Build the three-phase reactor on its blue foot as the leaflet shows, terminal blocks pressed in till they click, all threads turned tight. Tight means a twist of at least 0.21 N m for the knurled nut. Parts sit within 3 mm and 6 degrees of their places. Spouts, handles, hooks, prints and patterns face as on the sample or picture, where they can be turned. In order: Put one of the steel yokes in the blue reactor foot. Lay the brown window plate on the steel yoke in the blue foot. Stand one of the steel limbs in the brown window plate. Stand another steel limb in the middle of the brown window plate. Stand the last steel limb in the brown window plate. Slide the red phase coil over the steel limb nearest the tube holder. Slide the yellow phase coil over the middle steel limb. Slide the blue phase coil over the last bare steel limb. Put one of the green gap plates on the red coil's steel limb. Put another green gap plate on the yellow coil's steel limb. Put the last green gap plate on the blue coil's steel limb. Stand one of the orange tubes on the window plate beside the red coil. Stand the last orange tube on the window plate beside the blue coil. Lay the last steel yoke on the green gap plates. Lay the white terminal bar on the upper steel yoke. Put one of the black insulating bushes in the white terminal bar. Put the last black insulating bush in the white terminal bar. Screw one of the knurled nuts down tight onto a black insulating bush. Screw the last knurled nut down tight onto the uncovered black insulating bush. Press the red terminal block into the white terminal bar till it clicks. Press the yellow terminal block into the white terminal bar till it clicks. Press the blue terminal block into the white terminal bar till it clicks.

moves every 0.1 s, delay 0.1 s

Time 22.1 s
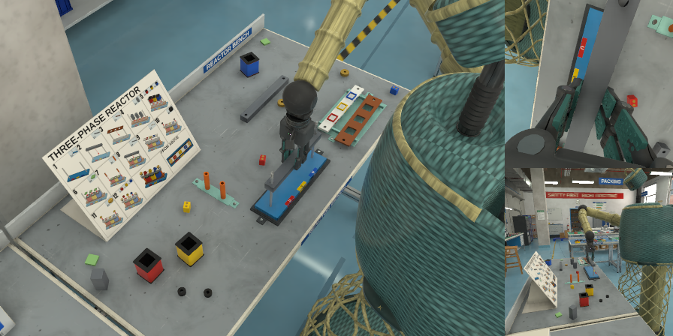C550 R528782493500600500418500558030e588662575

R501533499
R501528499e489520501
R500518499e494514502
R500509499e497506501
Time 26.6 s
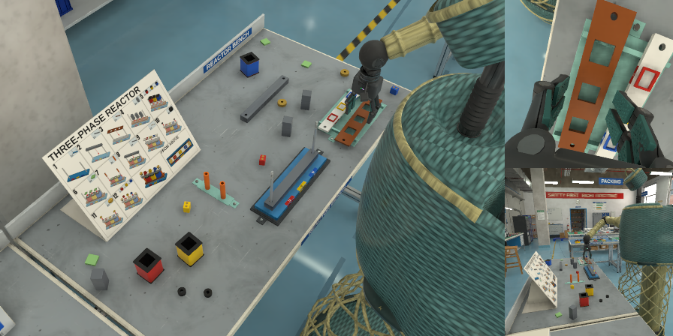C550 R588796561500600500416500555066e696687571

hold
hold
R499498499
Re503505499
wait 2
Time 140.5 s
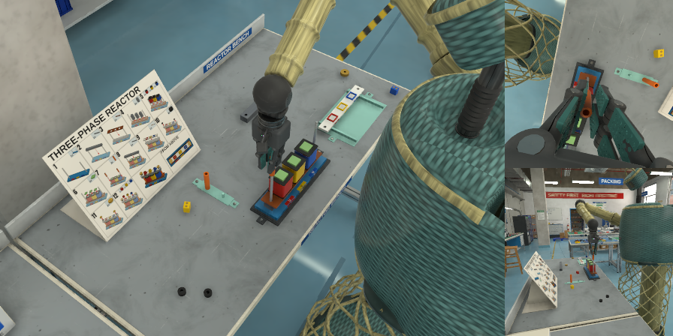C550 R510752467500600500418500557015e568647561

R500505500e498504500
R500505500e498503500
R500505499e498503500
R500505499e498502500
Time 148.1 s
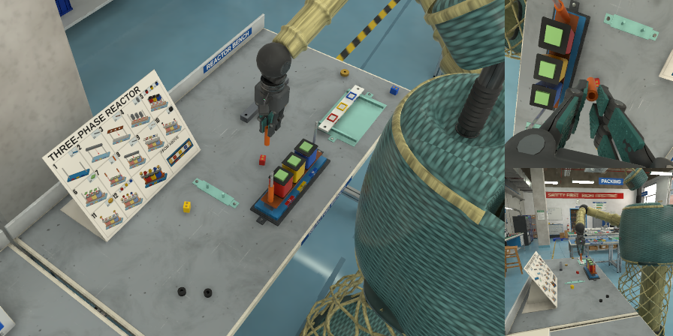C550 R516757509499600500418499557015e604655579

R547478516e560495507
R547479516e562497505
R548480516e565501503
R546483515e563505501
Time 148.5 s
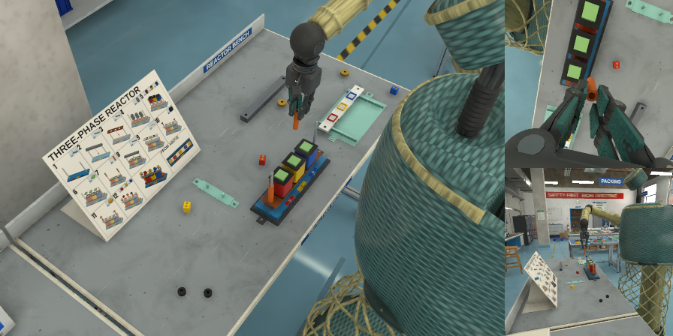C550 R536747516499600500418499557015e632654581

R534493511e544507500
R519503507
R507505503
R501502501
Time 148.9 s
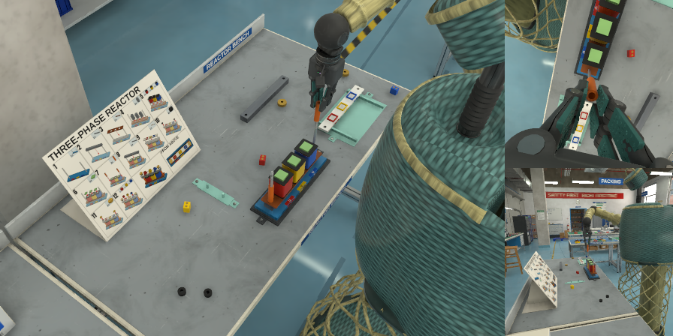C550 R547747519500600500418500557015e645657581

hold
hold
hold
R500502499
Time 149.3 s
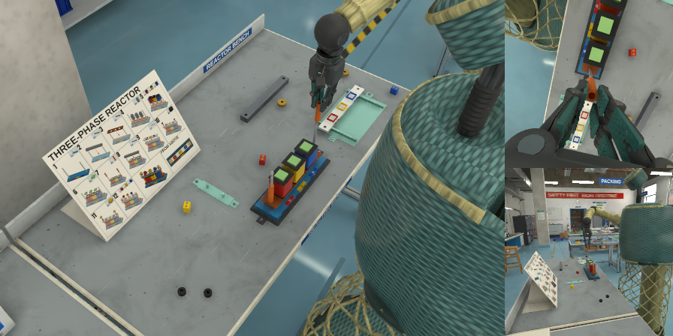C550 R547747519500600500418500557015e645657581

R500504499
R500505499
R500505499
R500505499
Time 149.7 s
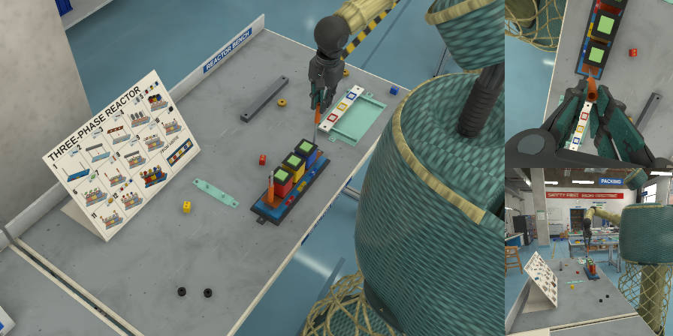C550 R547749519500600500418500557015e644658581

R500505500
R500505500
R500505500
R500505499
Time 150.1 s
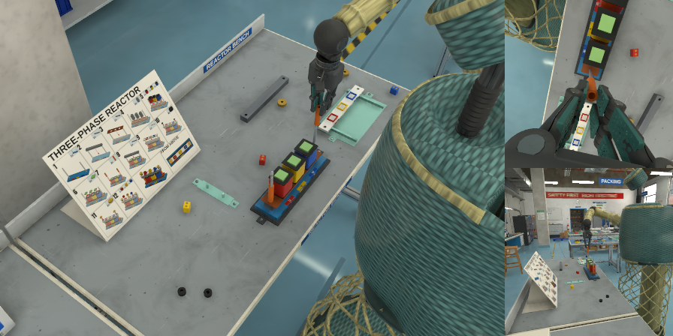C550 R547751519500600500418500557015e644658582

R499505499
R499505499
R500505500
R500505500
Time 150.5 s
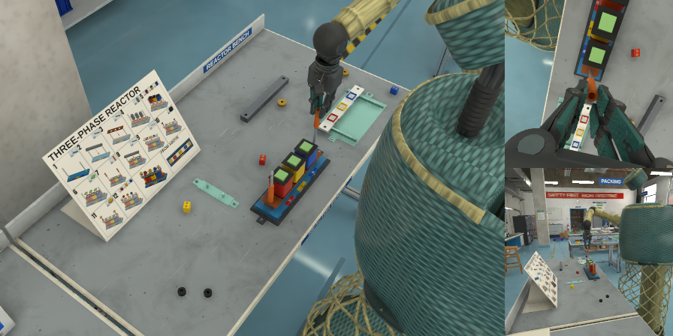C550 R547753519500600500418500557015e643659582

R500504500
R500505499e499505502
R500505499e499506502
hold
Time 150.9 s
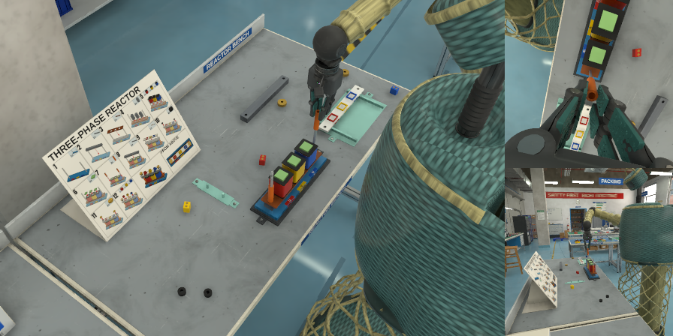C550 R547756519500600500418500557015e642661583

hold
hold
hold
R500511500
R500524500
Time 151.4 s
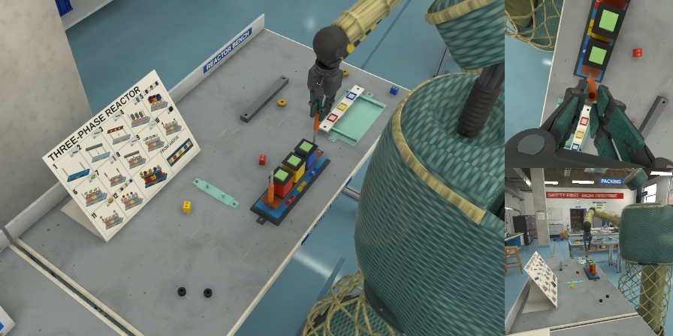C550 R547756519500600500418499557015e641662583

R499534500e488516505
R499539500e487520506
R500539499e487520506
R500535499e488517505
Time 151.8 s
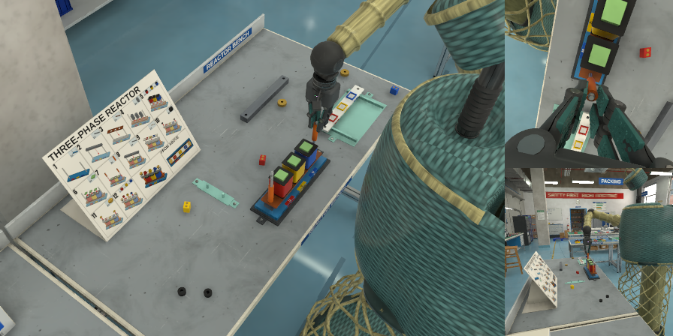C550 R546771519500600500418500557015e636669585

R500524499
R500514500
R501506500
hold
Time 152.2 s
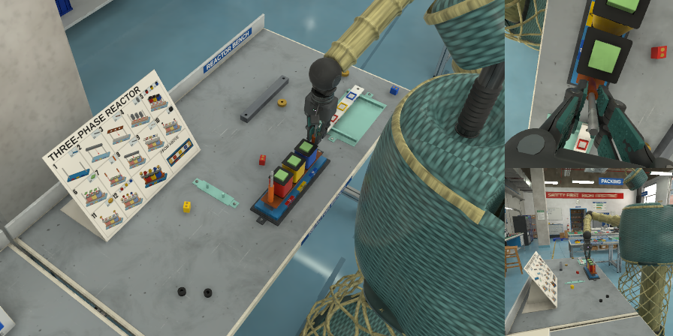C550 R547781519500600500418500557015e633673586

R500500499
hold
R499500499500500500513
hold
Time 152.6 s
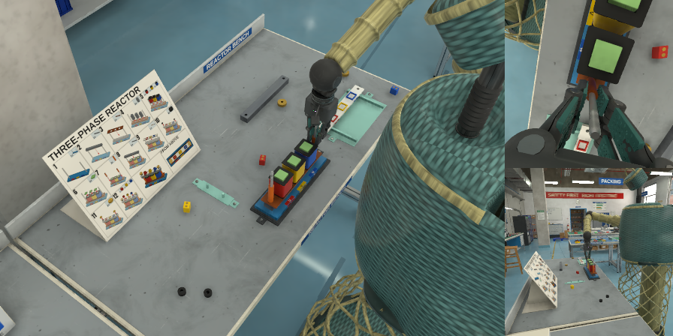C550 R547781519500600500418500557015e633673586

R500500500
hold
R500498500
R500489499
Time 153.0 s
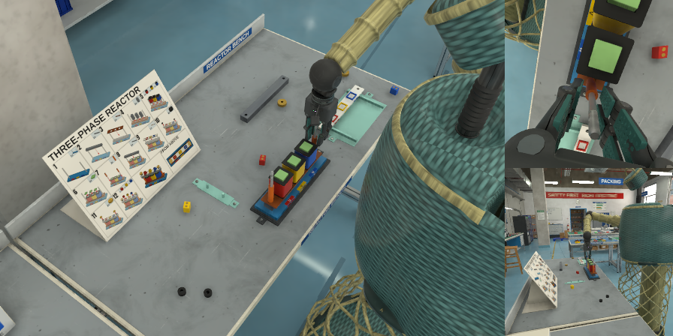C550 R547781519500600500418499557029e633672586

R500478501500500500514
R502470510e522489496
R505469521e535493496
R508484535e540501496
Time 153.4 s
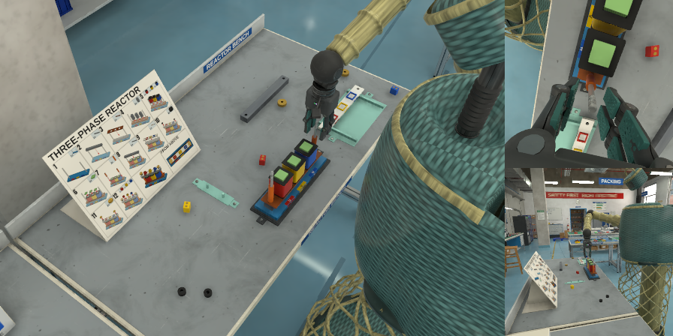C550 R547771522499600500418499557042e642668585

R508502545e537510497
R499514548e522512499
R487517547e503508501
R477517544e489505503
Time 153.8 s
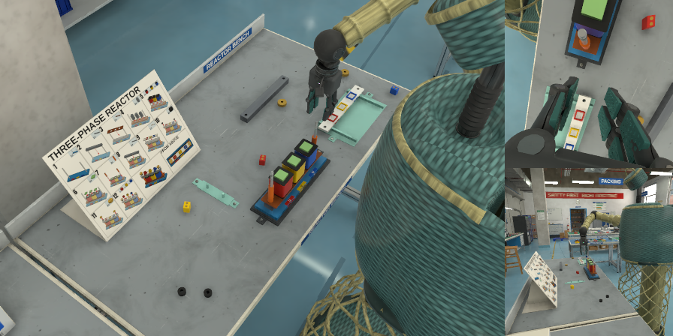C550 R548772541499600500418500557042e652672584

R472516541e480504504
R469515539e476504505
R467515538e470503504
R465515537e469505504
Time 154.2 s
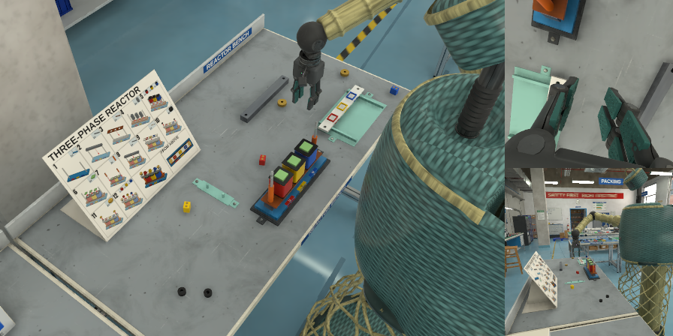C550 R536779559500600499418500557042e642674586

R464515536e467506503
R463514535e465505502
R463515535e466509502
R464516534e465510501
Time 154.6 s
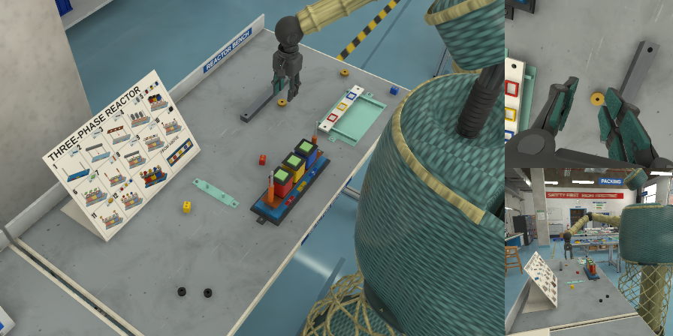C550 R521785575500600499418500557042e628677587

R467519531e466511500
R477520522e475513500
R487518511e485510500
R496511503e493505500
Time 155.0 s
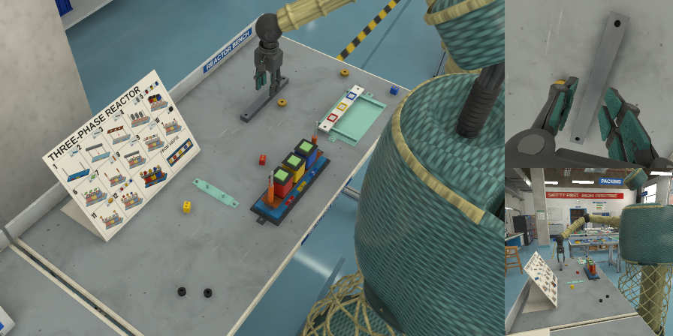C550 R509793587500600499418501558042e617682587

Re498501500
hold
hold
hold
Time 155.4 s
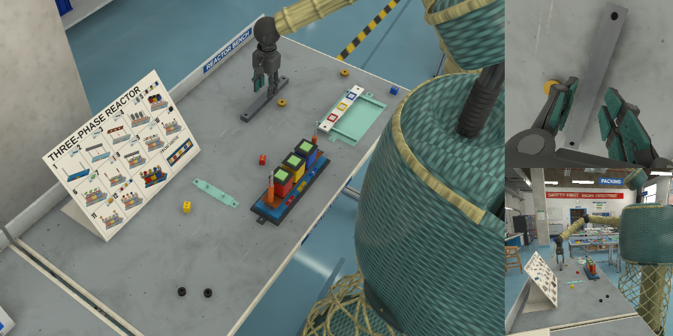C550 R509795587500600500418500557042e616682587

hold
hold
R500499499
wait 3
R499506500
R499513500
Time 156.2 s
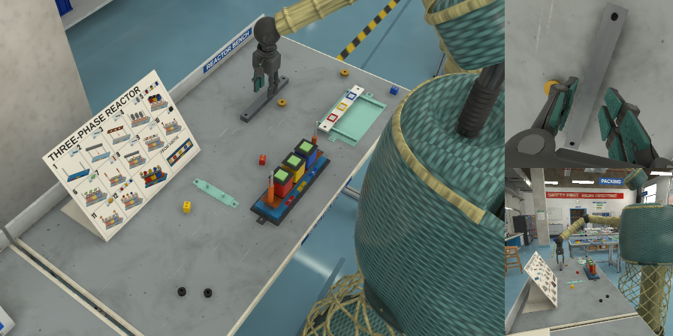C550 R509795587499600500418499557042e616682587

R500518499e497511501
R500518499
R500515500
R500510500
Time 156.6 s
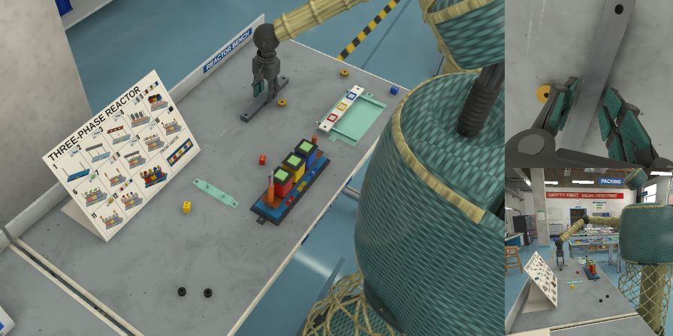C550 R509803587500600500418500557042e614686587

R500504499
R500501499
hold
R500500500500500500473
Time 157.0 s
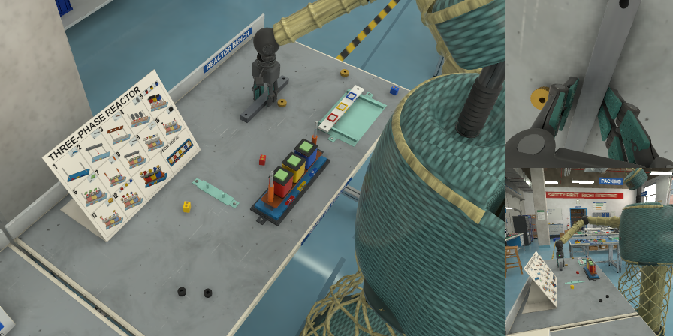C550 R509805587499600500418500557042e613687587

hold
hold
hold
hold
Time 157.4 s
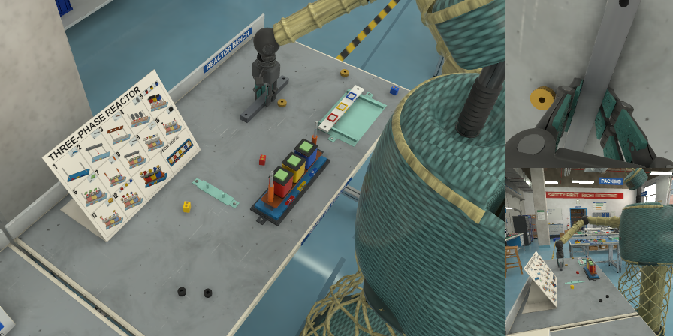C550 R509805587499600500418500558030e614687587

R500499499500500500500
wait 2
R500488498
R501476494
R502462483e511481499
R505453469e515480499
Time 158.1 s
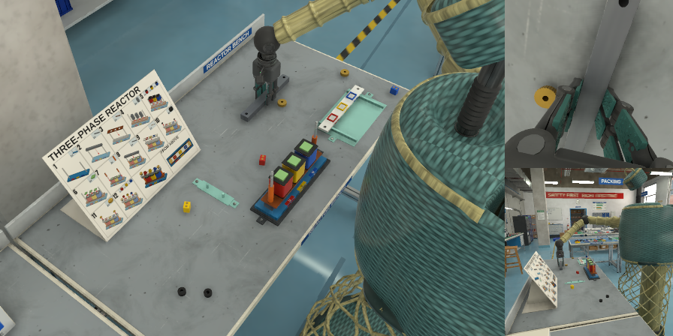C550 R509800586500600500418500558030e616683587

R507455460
R507462455
R509469453
R509471453e505485497
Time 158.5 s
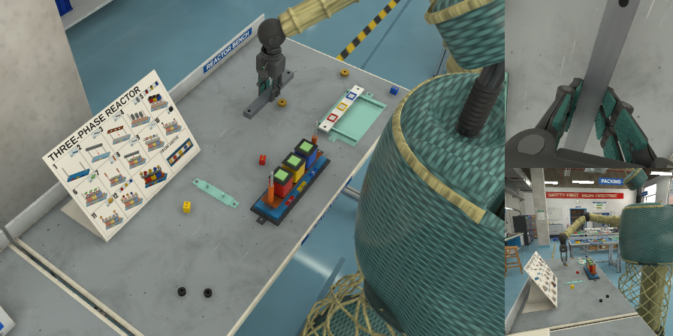C550 R513784568499600500418499558030e621673586

R509471452e503487497
R509472451e499486496
R509473450e498485496
R509475450
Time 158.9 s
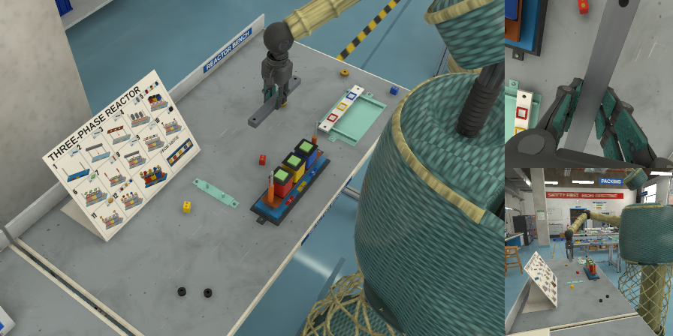C550 R517774548500600500418499558030e621668585

R509474450
R510474450e490485494
R510475450
R510476450
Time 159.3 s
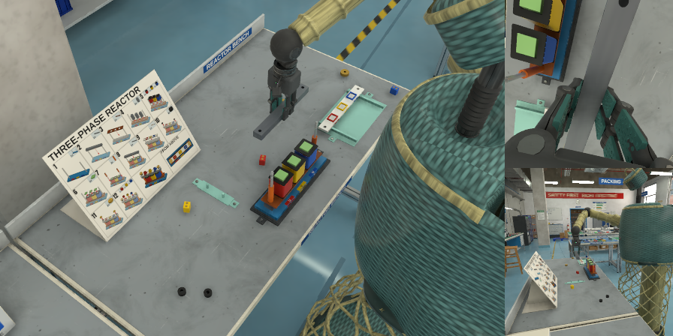C550 R521765527500600501419499558030e617661583

R509476450
R509478449e479484491
R509481449e475487490
R510486451
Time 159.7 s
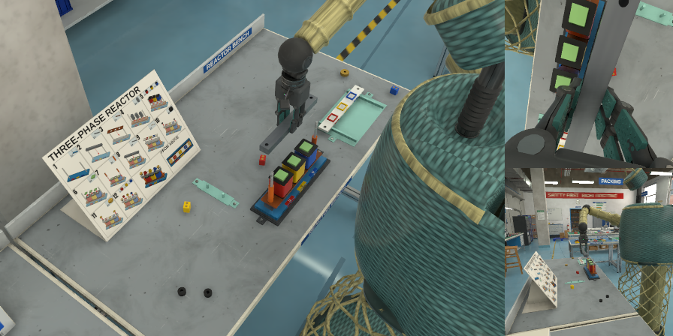C550 R526757506500600501419499558030e608653579

R507497465
R504507480
R502506492
hold
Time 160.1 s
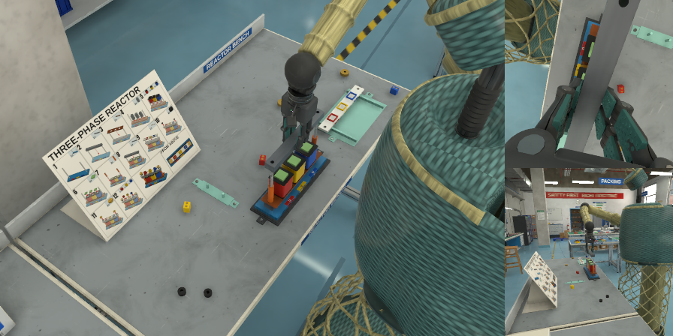C550 R528758493500600500418500558030e600652577

hold
hold
hold
hold
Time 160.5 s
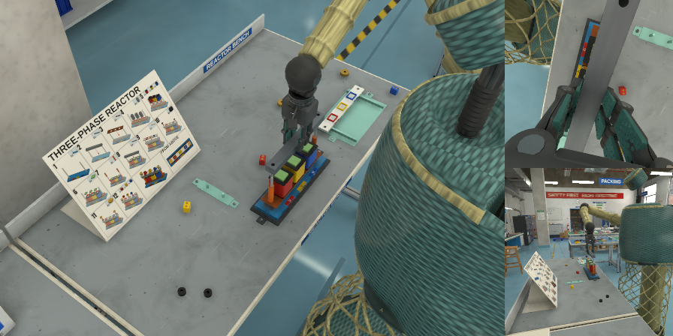C550 R528758493500600500418500558030e600652577

R500498500
R500500499
R499501499
R499501499e498505501
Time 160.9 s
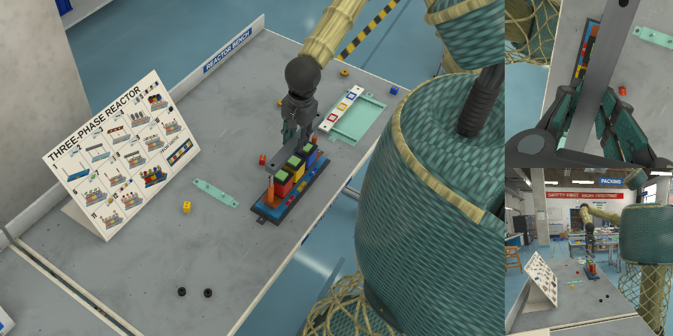C550 R528759493500600500418500558030e599652577

R500501500e499506501
R500501500e499503500
R500501499e498503499
R500501499e499501499
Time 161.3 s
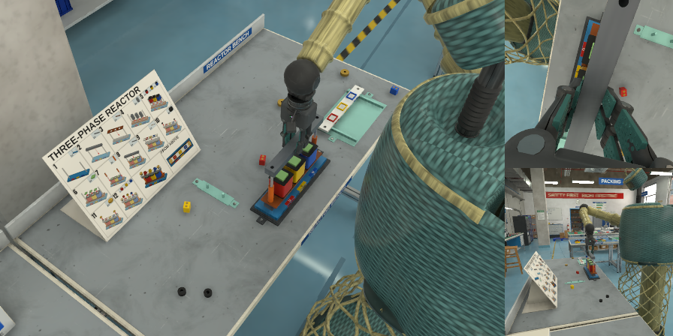C550 R528762493500600500418500558030e599655577

R500502499e498501499
R500501499e498500499
R500501500
R500501500
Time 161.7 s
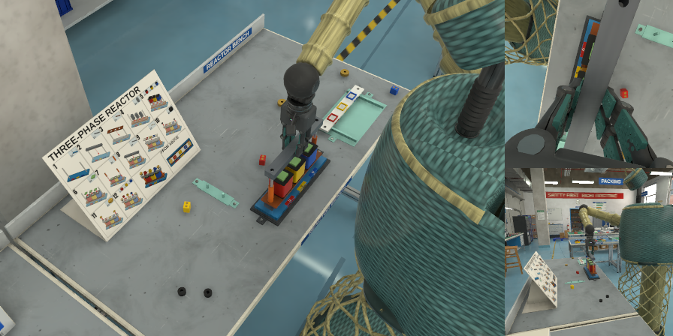C550 R528764493500600500418500558030e597656577

R500501499
R500501499
R501501500
R501501500
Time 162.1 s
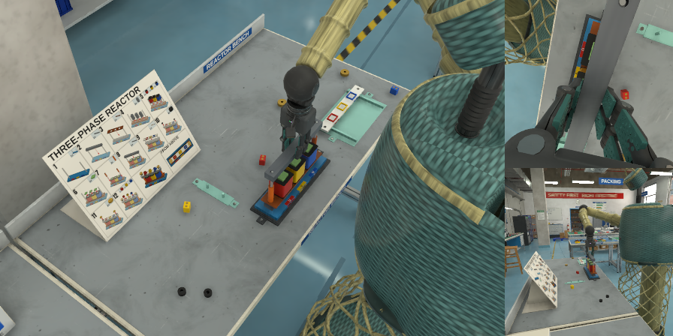C550 R528766493500600500418500558030e597657578

R500503500
R500496500
hold
hold
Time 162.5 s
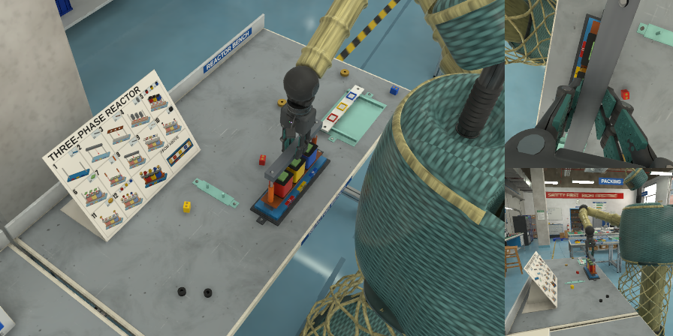C550 R528766493500600500418500558030e597656577

R500496499
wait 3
R500495499
R501496499
R501498500
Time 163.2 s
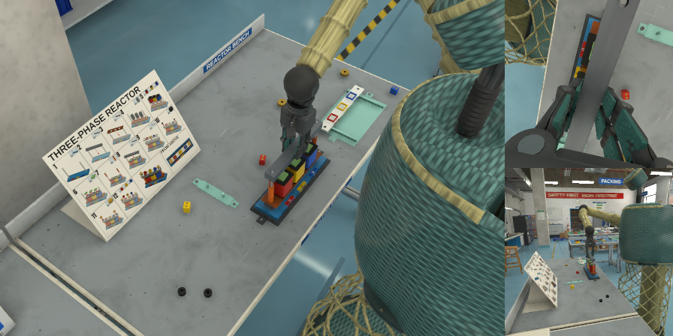C550 R528766493500600500418500558030e597656577

R500500500
R500501499
R500501499
R500501499
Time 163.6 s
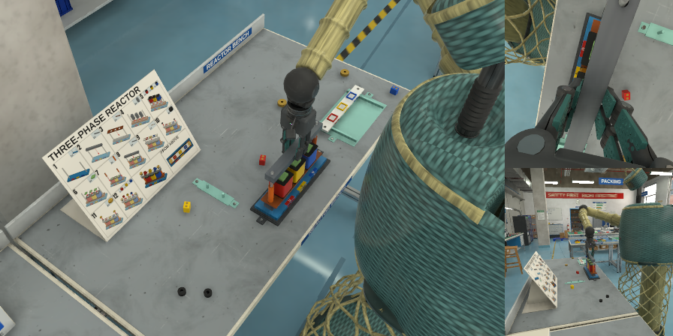C550 R528768493500600500418500558030e596657577

R500501499
R500501499
R500501499
R500501500e500506501
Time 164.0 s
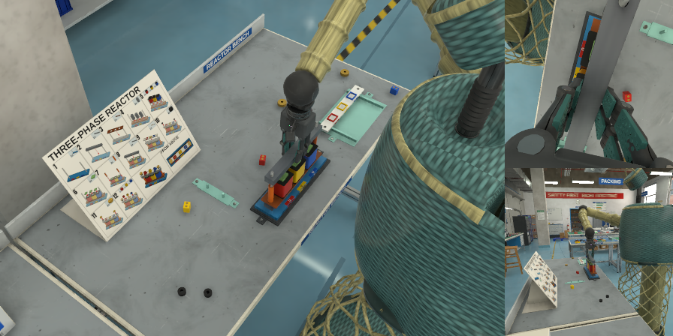C550 R528770493500600500418500558030e595658577

R501501500e500506501
R501501500e499503500
R500501499e498502499
R500501499e498502498
